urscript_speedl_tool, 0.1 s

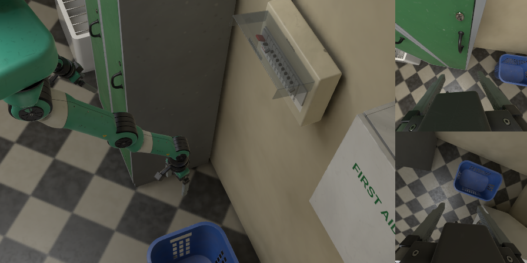R 35 1720 868, 0 100 0, 61 0 -79, 80. L -319 1718 1293, 38 88 29, 61 0 -79, 80. Base. Camera 2702, 5 84 53, 100 -6 0

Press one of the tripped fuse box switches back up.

speedl(in_tool([0.000, 0.000, 0.000, 0.00, 0.00, 0.00]), a=5) # right
rq_move(0) # right
speedl(in_tool([0.000, 0.000, 0.000, 0.00, 0.00, 0.00]), a=5) # left
rq_move(0) # left
set_base([0.013, -0.023, 0.02])
